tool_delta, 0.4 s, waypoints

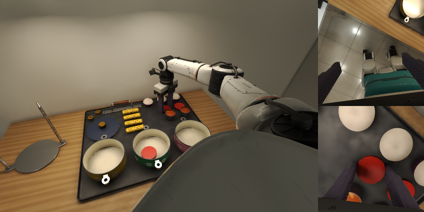R 36 540 643, 0 100 0, 68 0 73, 58. L -250 87 20, 0 100 0, 61 0 79, 128. Base. Head -53 39. Camera 556, 0 63 78, 100 0 0

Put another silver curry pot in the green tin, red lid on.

R496497451500500500490 L501500500 B500500500
